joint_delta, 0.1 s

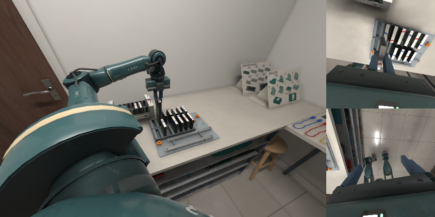R joints 114 37 -91 107 -67 97 -108, 398 -123 313, 0 0 -100, 0 -100 0, 110. L joints 92 91 -79 106 -86 103 88, 350 483 232, 0 0 -100, 95 -30 0, 14. Torso joints 394. Base. Head 54 36. Camera 81 71 537, 48 65 -59, 81 -59 0

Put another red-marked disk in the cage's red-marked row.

L491566509473494499412486 B500500500 E499500
